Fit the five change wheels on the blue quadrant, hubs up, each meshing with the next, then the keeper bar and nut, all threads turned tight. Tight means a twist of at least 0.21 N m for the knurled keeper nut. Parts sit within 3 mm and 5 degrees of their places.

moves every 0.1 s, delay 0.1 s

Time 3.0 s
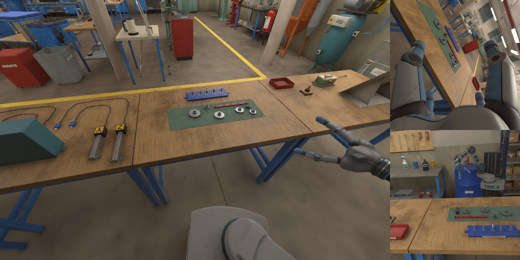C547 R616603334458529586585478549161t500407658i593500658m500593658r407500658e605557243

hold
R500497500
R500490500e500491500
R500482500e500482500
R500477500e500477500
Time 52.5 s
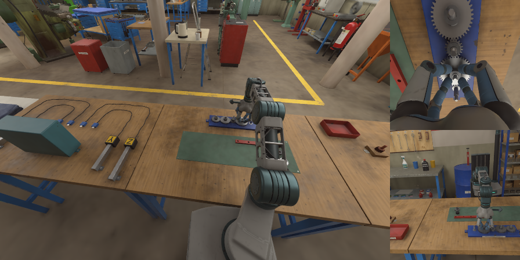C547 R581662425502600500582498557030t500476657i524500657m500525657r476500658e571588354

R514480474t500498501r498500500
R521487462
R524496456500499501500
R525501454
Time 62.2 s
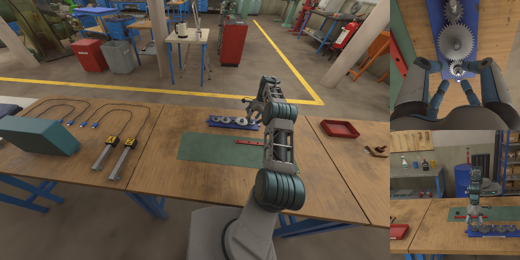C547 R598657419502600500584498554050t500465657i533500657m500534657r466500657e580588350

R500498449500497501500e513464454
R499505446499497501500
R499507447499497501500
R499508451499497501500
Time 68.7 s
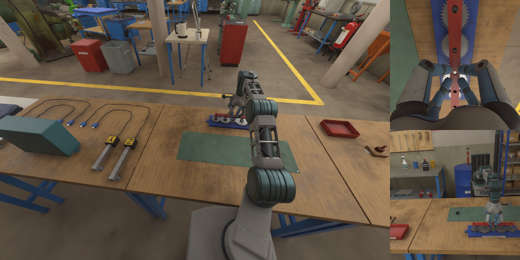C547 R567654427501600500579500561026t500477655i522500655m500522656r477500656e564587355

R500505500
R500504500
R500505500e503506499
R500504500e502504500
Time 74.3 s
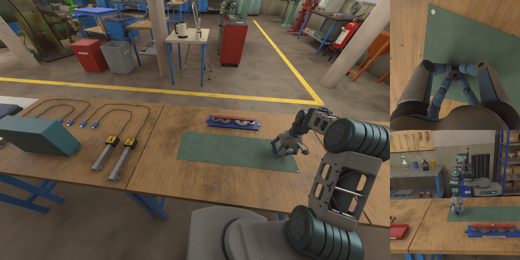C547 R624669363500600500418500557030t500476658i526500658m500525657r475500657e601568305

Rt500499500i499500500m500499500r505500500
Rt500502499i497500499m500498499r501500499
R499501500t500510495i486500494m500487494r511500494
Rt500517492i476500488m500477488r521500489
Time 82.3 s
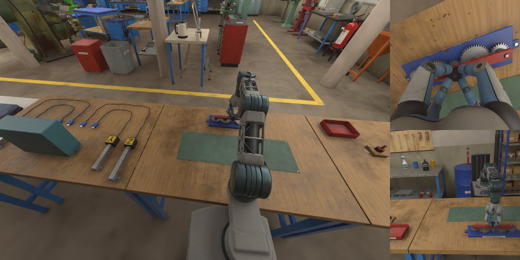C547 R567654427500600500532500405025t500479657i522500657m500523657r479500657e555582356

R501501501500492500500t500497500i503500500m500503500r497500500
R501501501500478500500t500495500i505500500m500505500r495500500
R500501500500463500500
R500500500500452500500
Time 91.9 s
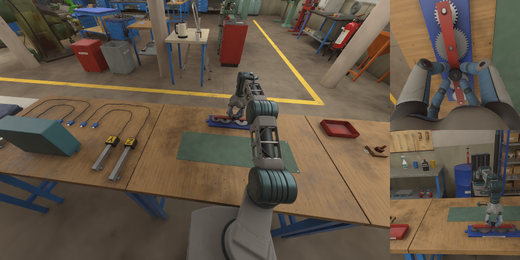C547 R567655427500600500418500443038t500471657i529500658m500528658r472500657e565588355

R501500500500467499500
R500500500500488500500
R500500500
hold
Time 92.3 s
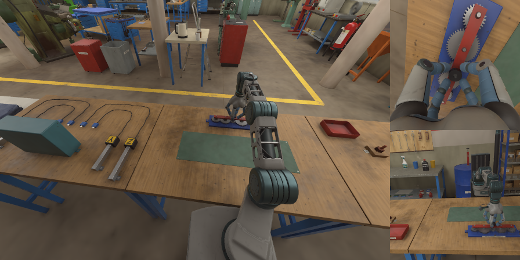C547 R567655427500600500446500416038t500471657i529500658m500528658r472500657e565589355

Rt500505500i494500500m500495500r504500500
R500500500500502500500
R500500500500504500500t500505500i494500500m500495500r504500500
R500500500500506500500t500505500i494500500m500499500r504500500
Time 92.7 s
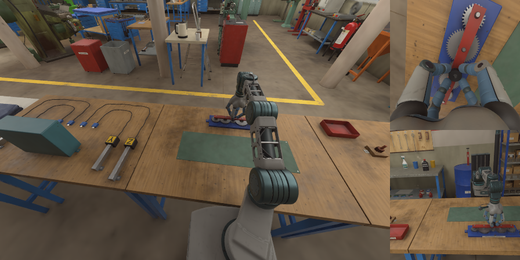C547 R567655427500600500444500417031t500476657i524500658m500525658r475500657e565589355

R500500500500509500500t500505500i499500499r504500500
R500500500500520500500t500503498i494500497m500494497r504500498
R499500500500534500500t500508496i485500493m500483493r513500494e499501501
R499500500500546500500t500512493i477500488m500476488r520500489
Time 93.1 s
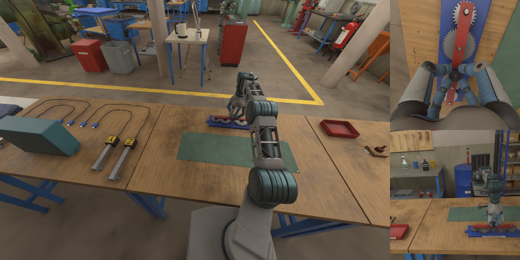C547 R567655427500600500427500432028t500478657i523500658m500524658r477500657e565589355

R500499500500553500500t500515492i474500486m500474487r523500488
R500499500501556500500m500475487r522500488
R500499501501556500500t500514493i475500487
R500499501500557500500
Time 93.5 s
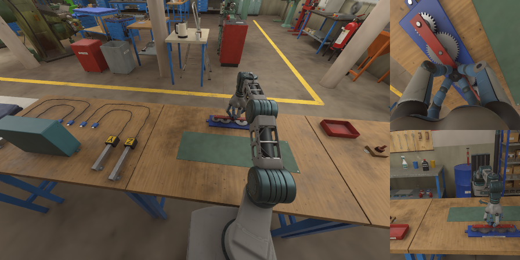C547 R567655427500600500400500503025t500479656i522500657m500523657r478500657e564587355

R500499501500557500500
R500499501501557500500e500498500
R500499501501557500500
R500499501501557500500
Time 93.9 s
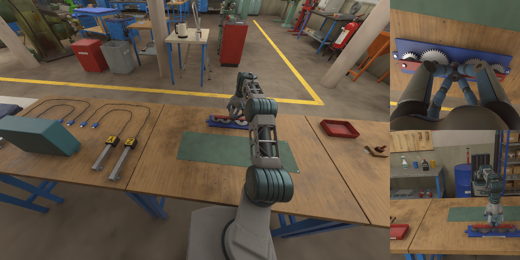C547 R567655427500600500435500576025t500479657i522500657m500523657r478500657e563586355

R500499501500557500500
R500499501500556500500
R501499502501556500500
R501499501501557500500
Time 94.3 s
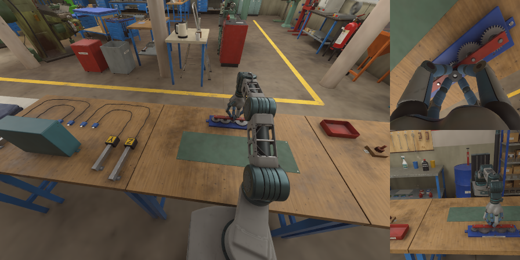C547 R567655427500600500512500599025t500479657i522500657m500523657r478500657e562585355

R501499501501557500500
R501499501501557500500
R501499501501557500500
R501499501500557501500
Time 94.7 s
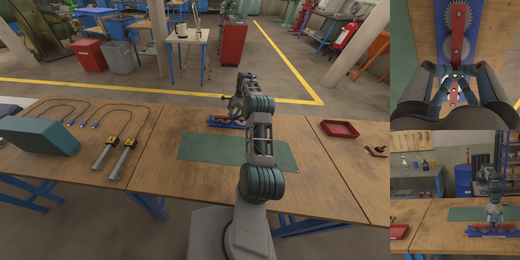C547 R567655427501600500582499557025t500479657i522500657m500523657r478500657e560583355

R501499501500557501500
R501499501500557500500
R501499500500557500500
R501499500501557500500
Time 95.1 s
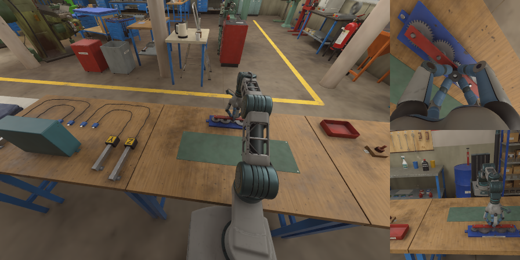C547 R567655427500600500597500477025t500479656i522500657m500523657r478500657e558583356

R501499500501557500500
R501499500500556500500
R501499500500552500500
R501499500500533500500
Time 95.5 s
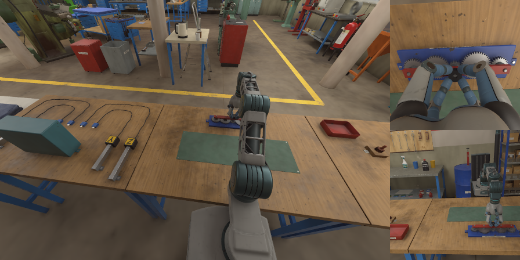C547 R567655427500600500550500413025t500479656i522500657m500523657r478500657e556582356

R500499500500513500500
Rt500511494i479501489m501479489r519501490
Rt500509496i483501492m501483492r515501493
Rr515501493
Ri482501491m501482492r515501493
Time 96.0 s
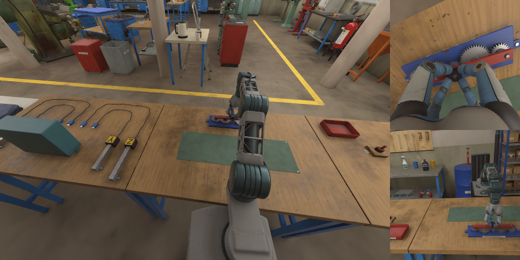C547 R567655427500600500531500405026t500479657i522500658m500523657r477500657e555583356

Ri482501491
R501498500
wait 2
R500498500500499500500t500505498i491500496m500491496r508500496
R500498500500498500500t500500499i501500500m500500499r501500500
R500499500500496500500t500498500i502500500m500502500r498500500
R500499499500493500500t500496500i504500500m500504500r496500500
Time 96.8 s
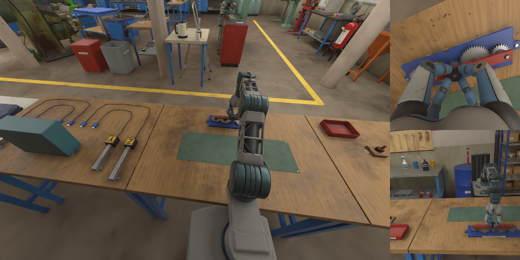C547 R567655427500600500533500406029t500477657i523500658m500525658r476500657e555583356

R501499499500479500500t500496500r496500499
R500500500500463500500i503500500
R499500500500452500500t500498500i503500500m500502500r499500500
R500500500500446500500e508500498
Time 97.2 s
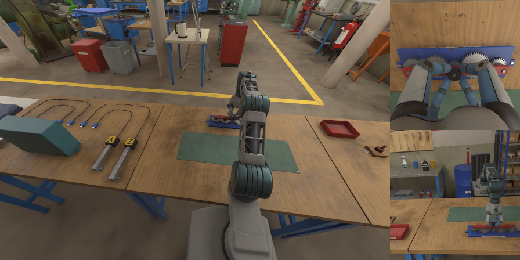C547 R567655427500600500566500425036t500473657i527500658m500528658r472500657e556583356

R500500500500444500500t500499501r499500501
R501501499500443500500t500499501
R499500500500443500500
R499500500500443500500
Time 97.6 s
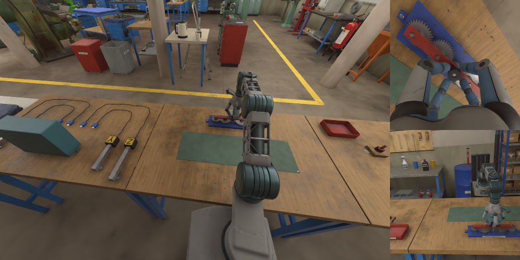C547 R567655427500600501600500498039t500472658i529500658m500529658r471500657e558582356

R501500500500444500500
R501500500500444500500
R500500500499443499500
R500500500499443499500
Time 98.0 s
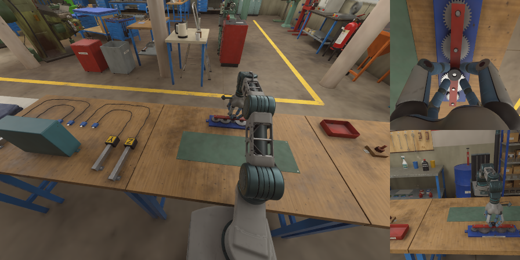C547 R567655427500600501568500573039t500472658i529500658m500529658r471500658e560583355

R499500500500443500500
R500499500500444500500e506504498
R500500500500444500500
R500501500500444500500
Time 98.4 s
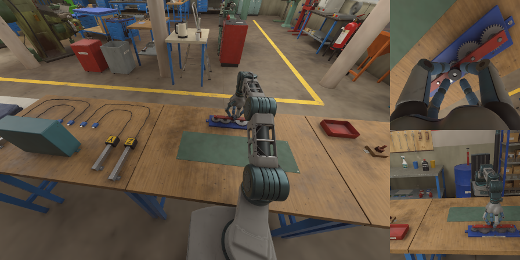C547 R567655427500600501492499600039t500472658i529500658m500529658r471500658e562584355

R500500500500443500500
R500499499500443499500
R500500500500444499500
R499500500500444500500
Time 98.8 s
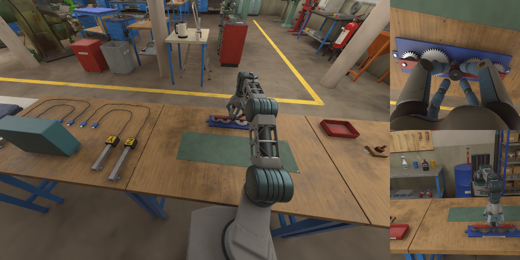C547 R567655427500600501420500560039t500472658i529500658m500529658r471500658e563586355

R500500500499443500500
R501500500500443499500
R499500500500443499500e501507500
R500500499500444500500
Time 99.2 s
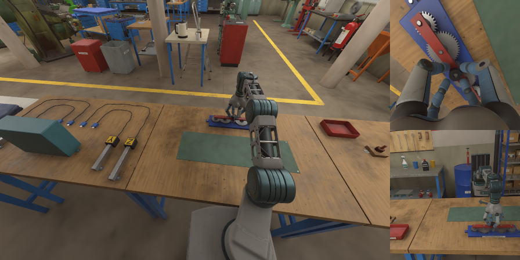C547 R567655427500600500402500481039t500472658i529500658m500529658r471500658e564587355

R500500500500444500500
R500500501500448500500
R499499500500467500500
R501500500500488500500
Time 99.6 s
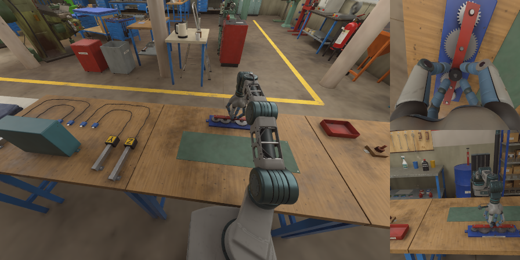C547 R567655427500600500442500418039t500472658i529500658m500529658r471500658e565589355

R501500500
hold
hold
hold
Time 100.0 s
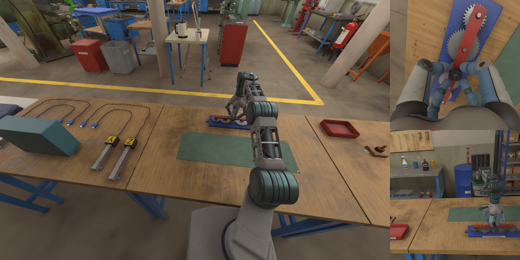C547 R567655427500600500446500416039t500472658i529500658m500529658r471500658e565589355

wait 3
R500500500500502500500t500505500i494500500m500494500r505500500
R500500500500504500500
R500500500500506500500t500505500i494500500m500494500r505500500
R500500500500509500500t500505500i499500500m500499500r505500500
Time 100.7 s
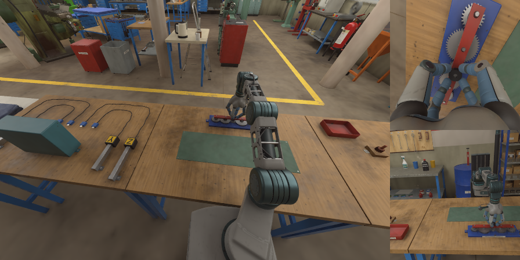C547 R567655427500600500443500418031t500476658i525500658m500525658r475500658e565589355

R500501500500520500500t500506500m500499499r505500500
R500501500500534500500t500504498i492500497m500491497r506500498
R500500499500546500500t500509495i482500492m500481492r514500493e500500500
R500500499500553500500t500514491i474500486m500474486r522500487
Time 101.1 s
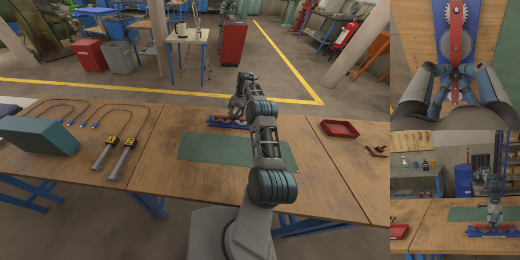C547 R567655427500600500417500445027t500478658i524500658m500524658r478500658e565588355

R500500500500556500500t500515492i474500486m500474486r523500487
R500499500500556500500
R500499500500556500500r522500488
R500499500500557500500m500475487
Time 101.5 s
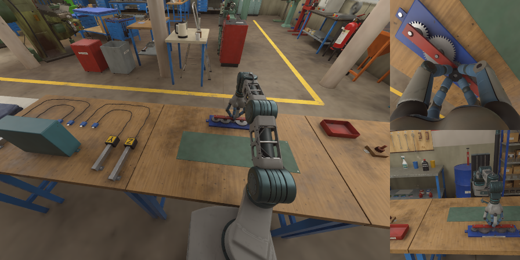C547 R567655427500600500403500523025t500479657i522500658m500523658r479500657e564588355

R500499500501557500500
R500499501501557500500
R500499501500557500500
R500499501500557500500
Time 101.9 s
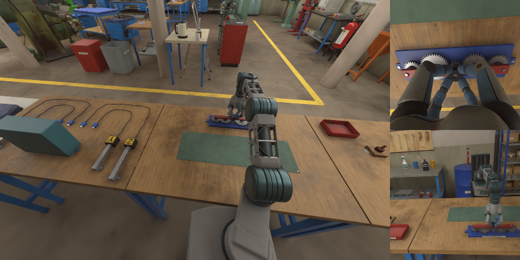C547 R567655427500600500452500588025t500479657i522500658m500523658r479500657e563585355

R500499501501556500500
R500499501501556500500e499499500
R500499501500557500500
R500499501500557500500
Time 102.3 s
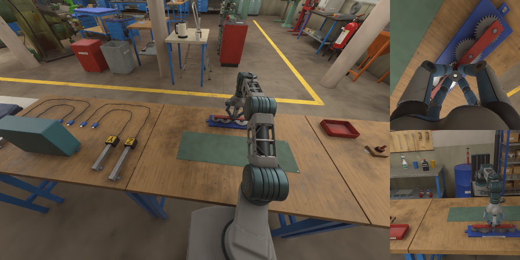C547 R567655427500600500533500595025t500479657i522500658m500523658r478500657e562584355

R500499501501557500500
R501499501501557500500
R501499501501557500500
R501499501500557500500
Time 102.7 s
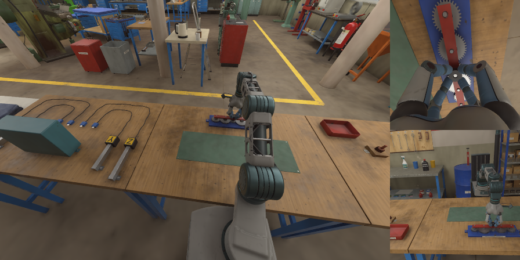C547 R567655427500600500592500539025t500479657i522500658m500523658r478500657e560583355

R501499501501557500500
R501499501501557500500
R501499501501557500500
R501499501500557500500
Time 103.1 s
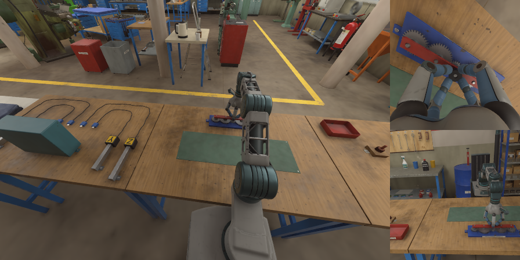C547 R567655427500600500591500458025t500479657i522500658m500523658r478500657e557582356

R501499500500556500500
R501499500501552500500m501475487
R501499500501533500500m501475487
Rm501475487
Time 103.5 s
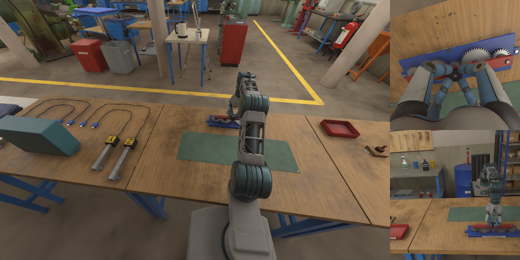C547 R567655427500600500536500407025t500479657i522500658m500523658r478500657e555582356

R501499500500502500500m501475487
Rm501475487r523501487
Rm501475487
Rt500511495i481500491m501481491r517500491
R501499500500499500500t500504498i493500497m500493497r506500497
R501499500500498500500t500499500i501500500m500501500r499500500
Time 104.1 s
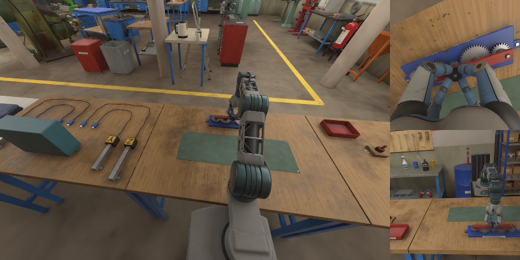C547 R567655427500600500531500405025t500479657i522500658m500523658r478500657e555582356

R501499500500496500500t500497500i503500500m500503500r497500500
R501499500500492500500t500495500i505500500m500505500r496500500
R500500499500479500500t500494500i505500499r495500499
R500500499500463500500i504500500
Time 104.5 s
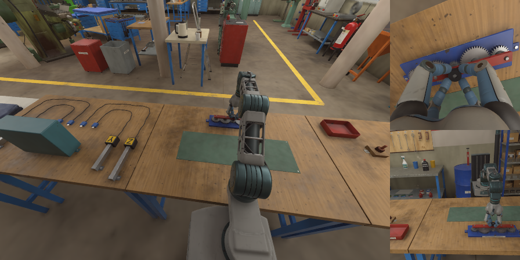C547 R567655427500600500537500407032t500475657i525500658m500526658r474500658e555583356

R500500500500451500500t500498500i502500500r498500500
R500500500500446500500
R499500500500444500500e509500499
R500500500500443500500
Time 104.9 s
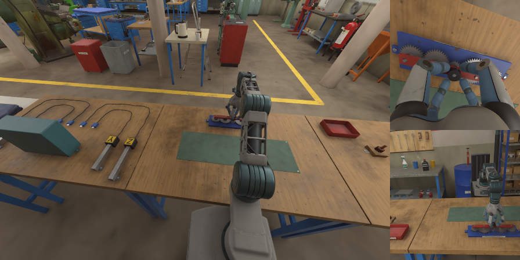C547 R567655427500600500586500448039t500471657i529500657m500529658r471500657e557582356

R501500500500443500500
R500500500499444500500
R499500500499444500500
R500500500500443500500
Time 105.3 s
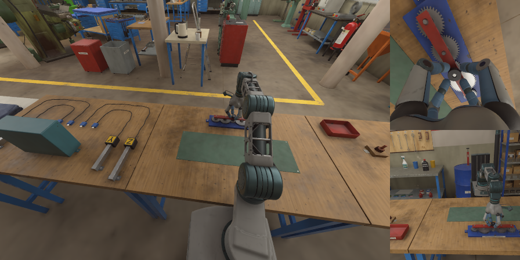C547 R567655427500600500596500529039t500471657i529500657m500529658r471500657e560583356

R501500500500443500500
R500500500500444500500
R500500500500444500500
R500500500500443500500
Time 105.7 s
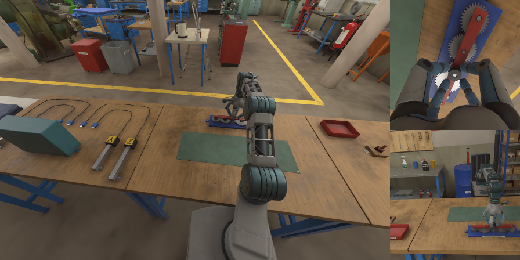C547 R567655427500600500543500590039t500471657i529500657m500529658r471500657e561584355

R500500499500443499500
R499500500500444499500
R500500500500444500500e505506500
R500500500499443500500
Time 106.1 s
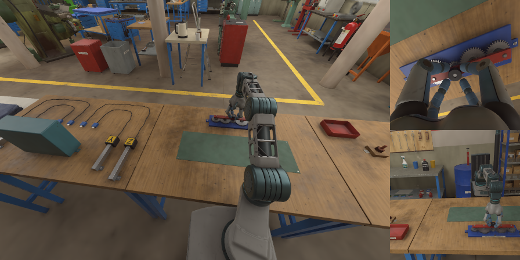C547 R567655427500600501461500592039t500471657i529500657m500529658r471500657e562585355

R501500500499443499500
R499500500500444500500
R500500500500444500500
R501500500500444500500
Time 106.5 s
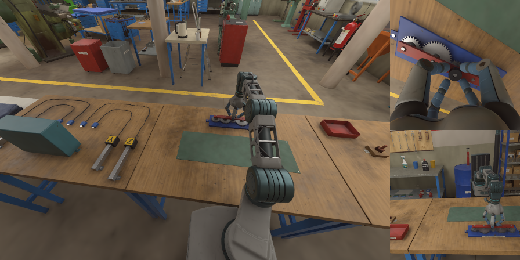C547 R567655427500600500406500533039t500471657i529500657m500529658r471500657e564587355

R499500500500443500500
R500500500500443500500
R501500500500443500500
R500500500500445499500
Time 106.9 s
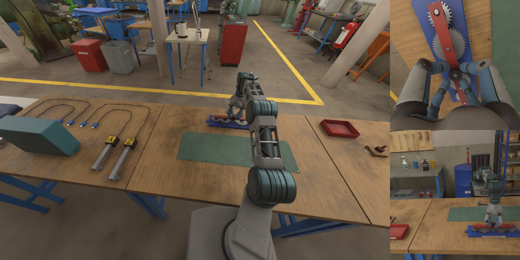C547 R567655427500600500412500452039t500471657i529500657m500529658r471500657e565588355

R499499500501453499500
R500499499500463500500e503503499
R501500500500479500500
hold
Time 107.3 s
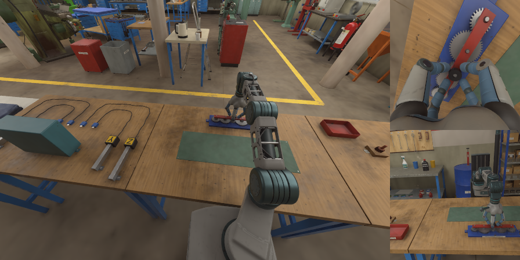C547 R567655427500600500463500407039t500471657i529500657m500529658r471500657e565590355

hold
R500499499500500500500
hold
R500500500t500504500i495500500m500494499r505500500
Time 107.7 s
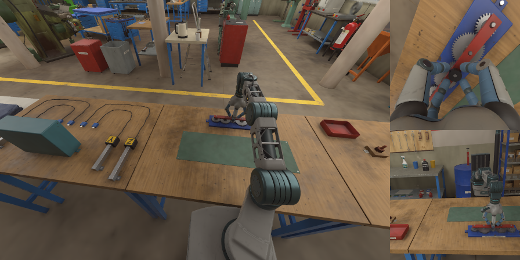C547 R567655427500600500470500405039t500471657i529500657m500529658r471500657e565590355

R499500500500502500500
R499500500500504500500t500504501i495500500m500494500r505500500
R500500500500506500500t500504500i495500500m500495500r505500500
R500500501500509500500t500505500i495500500m500501500r505500500
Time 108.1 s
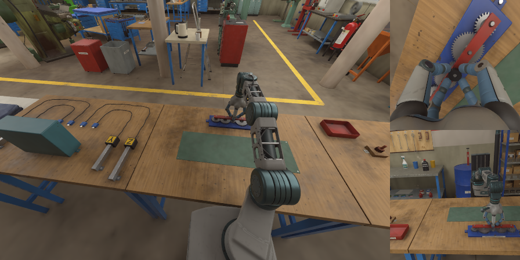C547 R567655427500600500467500406031t500475657i524500658m500524658r475500657e565590355

R500500501500521500500t500501499i498500499m500497499r502500499
R500501500500534500500t500506497i489500495m500487495r510500495
R500501500500546500500t500512494i480500489m500478489r519500490
R500500500500553500500t500515492i475500486m500474486r524500487
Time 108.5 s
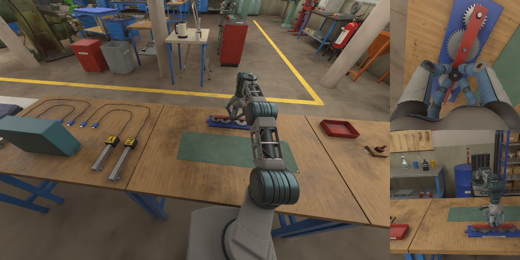C547 R567656427500600500440500420028t500477657i523500658m500524658r477500658e565590355

R500500500501556500500
R500499500501557500500t500514493
R500499500500557501500
R500499501500557501500
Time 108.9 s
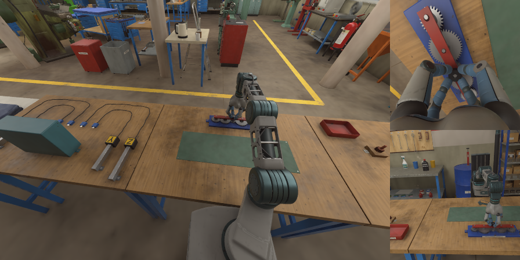C547 R567656427501600501401501487025t500478656i522500657m500522657r478500657e564588355

R500499501500556500500e498500500
R500499501500556500500
R500499501500557500500
R500499501500557500500
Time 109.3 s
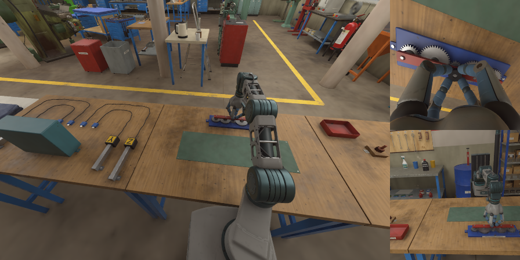C547 R567656427500600500424500565025t500478656i522500657m500522657r478500657e564587355

R500499501501557500500
R500499501501557500500
R501499501500557500500
R501499501500557500500e498500501
